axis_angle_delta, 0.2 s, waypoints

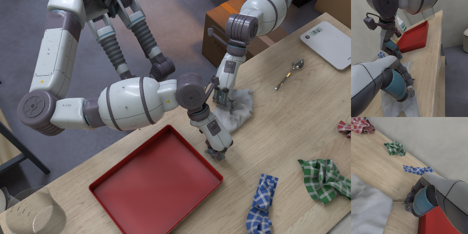R 806 -128 875, -3 0 -100, 100 4 -3, 0, tips 21 46 153, 30 64 154, 7 60 150. L 657 22 872, 3 -3 -100, -64 76 -4, 14, tips 21 -39 154, 30 -73 154, 6 -74 154. Base. Camera 1069 -467 1790, -41 29 -87, 58 81 0

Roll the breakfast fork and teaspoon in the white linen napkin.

right position: 0.0 0.0 0.0; rotation: 0.34 0.94 0.10 0.2; thumb: -0.5 3.2 -1.4; index: -0.1 -1.2 -0.5; middle: 0.0 -1.4 -0.9
left position: 0.4 -0.4 -0.2; rotation: -0.85 -0.53 -0.04 0.3; gripper: 1.3; thumb: 0.0 -0.3 -0.1; index: 0.0 -0.1 0.1; middle: 0.0 -0.1 0.0
base: 0.0 0.0 0.0
